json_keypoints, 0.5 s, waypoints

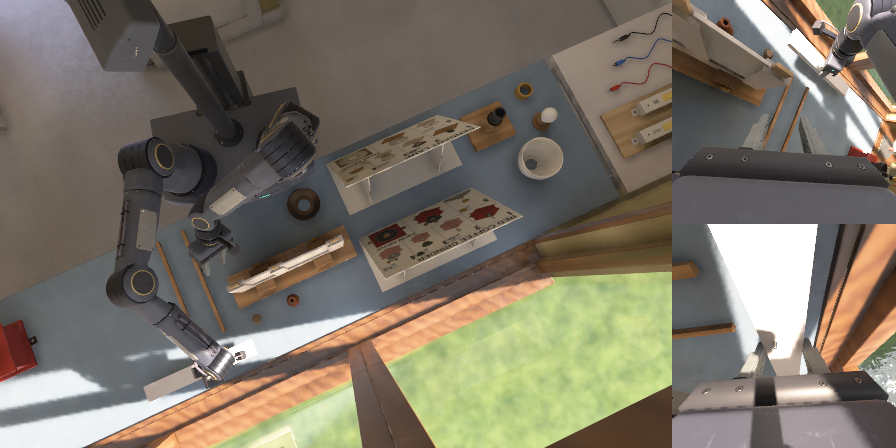R 650 -250 59, 12 -48 -87, 98 18 4, 50. L 364 -105 245, 49 -24 -84, 46 -75 48, 44. Base. Camera 503 214 1520, -13 3 -99, 23 97 0
{"right": {"points": [635.9, -192.6, 163.1, 615.7, -256.5, 57.7, 684.4, -244.2, 60.1]}, "left": {"points": [305.3, -76.4, 346.5, 378.3, -128.6, 260.6, 349.0, -80.8, 230.3]}, "base": [0.0, 0.0, 0.000]}

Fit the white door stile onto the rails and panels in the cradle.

{"right": {"points": [578.8, -219.0, 302.0, 574.6, -229.9, 178.9, 631.1, -243.7, 192.7]}, "left": {"points": [330.9, -54.0, 343.1, 403.7, -118.6, 266.1, 353.5, -101.4, 230.7]}, "base": [-0.1, -0.1, 0.000]}
